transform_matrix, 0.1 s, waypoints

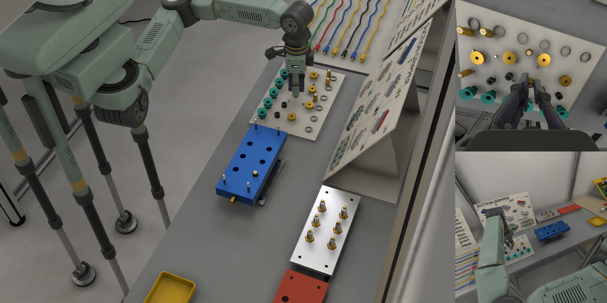R 540 375 897, 1 0 -100, 37 -93 0, 9. Base. Camera 1073 -720 2029, -39 53 -75, 85 52 -8
matrix: 0.929 0.370 0.006 0.540 0.370 -0.929 0.002 0.375 0.006 0.000 -1.000 0.897; gripper: 0.009
base: 0.000 0.000 0.000

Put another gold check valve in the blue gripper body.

matrix: 0.934 0.359 0.004 0.540 0.359 -0.934 -0.001 0.366 0.004 0.002 -1.000 0.914; gripper: 0.000
